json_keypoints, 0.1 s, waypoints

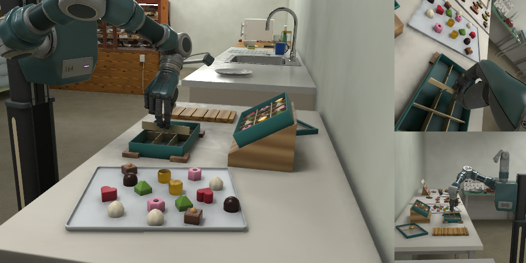R 471 -52 69, -5 -1 -100, 21 -98 0, 0, tips 15 38 124, 24 52 126, 7 54 125, -10 41 62, -21 40 57. Base. Camera 992 -926 352, -42 86 -29, 90 44 3
{"arm": {"points": [476.0, -50.1, 188.7, 468.5, -41.9, 68.8, 472.6, -61.6, 68.9], "thumb": [15.2, 38.0, 124.4], "index": [24.0, 52.4, 125.8], "middle": [6.8, 53.7, 125.3], "ring": [-9.9, 41.0, 62.5], "little": [-21.0, 40.2, 56.6]}, "base": [0.0, 0.0, 0.000]}

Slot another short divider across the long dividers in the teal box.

{"arm": {"points": [477.7, -49.8, 180.5, 469.2, -41.8, 60.6, 473.2, -61.4, 60.7], "thumb": [15.4, 41.1, 124.4], "index": [23.5, 51.1, 125.8], "middle": [6.6, 52.6, 124.7], "ring": [-9.9, 41.1, 62.3], "little": [-21.4, 39.2, 57.5]}}
